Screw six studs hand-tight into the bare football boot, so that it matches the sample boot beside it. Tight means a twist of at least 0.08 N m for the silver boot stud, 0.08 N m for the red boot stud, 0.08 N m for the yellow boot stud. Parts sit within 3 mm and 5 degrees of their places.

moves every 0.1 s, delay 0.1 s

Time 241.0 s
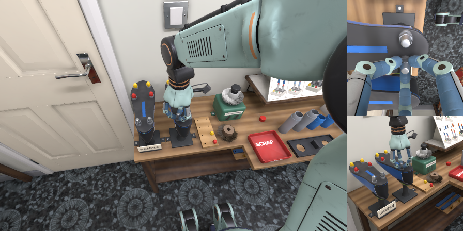C551 R503611338500600500456500410013t500486646i513507646m488507647e542511270 E491552

R500499500501559500500m513492492
R500499500501559500500t500509496
R500499500500560500500
R500499500500559500500
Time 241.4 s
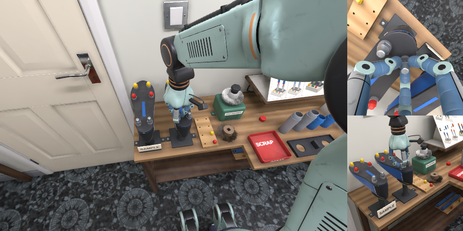C551 R503611338500600500403500477012t500486646i512507646m488507646e542511270 E491552

R500499500500559500500
R500499500500560500500
R501500500500559500500
R500500500501559500500
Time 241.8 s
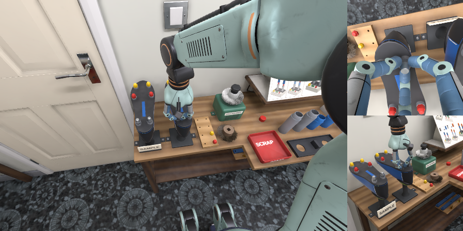C551 R503611338500600500420500561012t500486646i512507646m488507646e541511270 E491552

R500499500501556500500
R500499500500534500500
R500499500500513500500
hold
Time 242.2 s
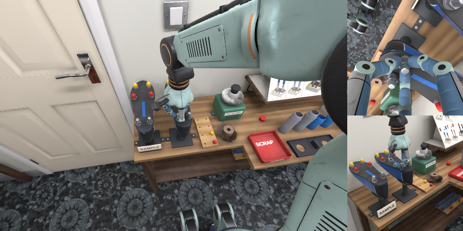C551 R503611338500600500482500598012t500486646i512506646m488507646e541511270 E491552

hold
hold
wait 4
R500498500500499500500t500505498i493497497m506496497
R500498500500497500500t500499500i499500500m501500500
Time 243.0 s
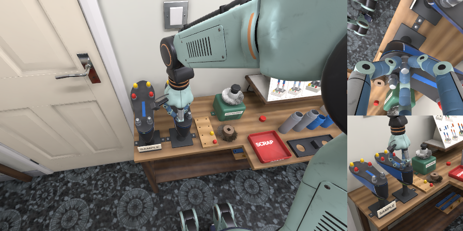C551 R503611338500600500483500599012t500486646i512507646m488507646e541511270 E491552

R500499500500494500500t500498500i502501500m498501500
R500499500500487500500t500496500i503502500m497502500
R500499500500469500500
R500498500500452500500t500498500
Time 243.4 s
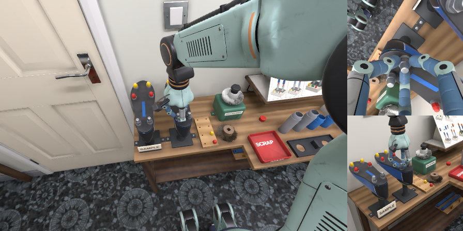C551 R503611339500600500467500595018t500482646i514508646m485508647e541511270 E491552

R500499500499444500500i502501500m498501500
R500500500499442500500m498501500
R500500500500442500500t500499500
R500500500500442500500i501501500m499501500
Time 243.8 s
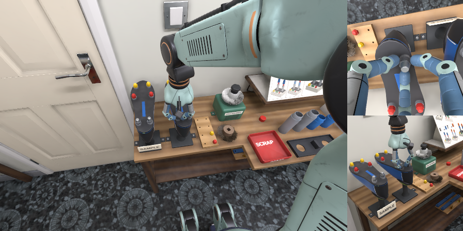C551 R503610339500600500408500540022t500481646i516509646m483509647e542511270 E491552

R500500500500443500500
R500500500500442499500
R500500500500441499500
R500500500499441500500
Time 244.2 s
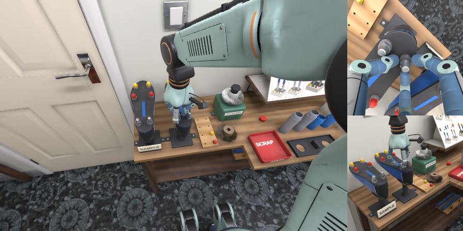C551 R503610339500600500410500456024t500480646i517510646m483510647e542511270 E491552

R501500500499442500500
R500500500500442500500
R500501499500442500500
R500502499500446500500
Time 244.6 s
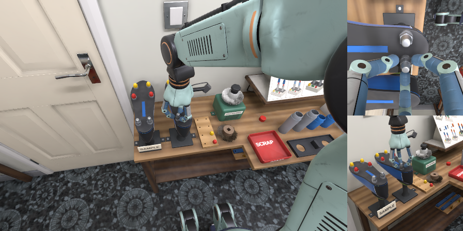C551 R503610339500600500476500403024t500480646i517510646m483510647e542511270 E491552

R500501500500466500500
R500500501500488500500
hold
R500500500500500500500
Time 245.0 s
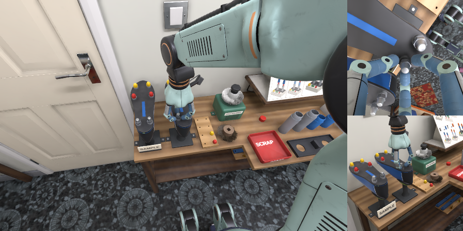C551 R503611339500600500517500401024t500480646i517510646m483510647e541511270 E491552

Rt500504500i496498500m505498500
hold
Rt500504500i496498500m505497500
R500500500500501500500t500504500i496497500m505497500
Rt500504500i496497500m501499499
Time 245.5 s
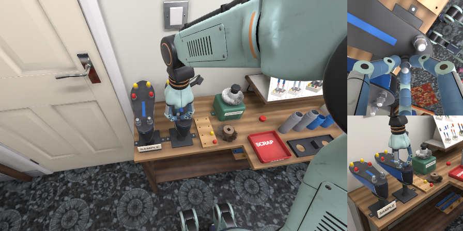C551 R503611339500600500517500401016t500484646i514508647m486508647e541511270 E491552

R500500500500502500500t500501500i499499500m502499499
R500501500500508500500t500504498i494497497m507496496
R500501500500528500500t500507496i490495494m512493494
R500500500500548500500
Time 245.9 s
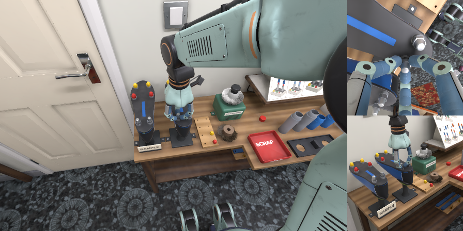C551 R503611339500600500511500401014t500485647i513507647m487508647e541511270 E491552

R500500500500557500500t500507496i489495494m511493494
R500500500501559500500t500508496i488494493m512492493
R500500500501559500500t500509495i487494492m513491492
R500500500500558500500t500510495i486493492m514491492
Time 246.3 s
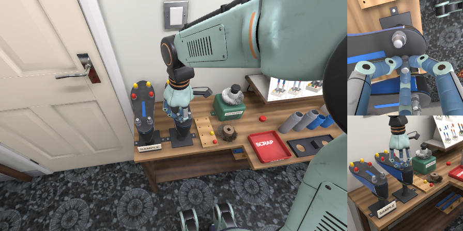C551 R503611338500600500437500422013t500486646i512507646m488507647e542511270 E491552

R500500501500558500500
R500500501500560500500i487494493
R500499500500560500500
R500499500500560500500
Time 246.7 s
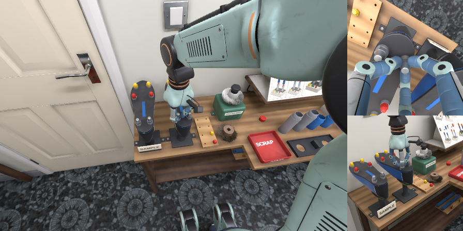C551 R503611339500600500400500498012t500486646i512507646m488507646e541511270 E491552

R500500500501560500500
R500500500501558500500
R500500500500559500500
R500500500500556501500
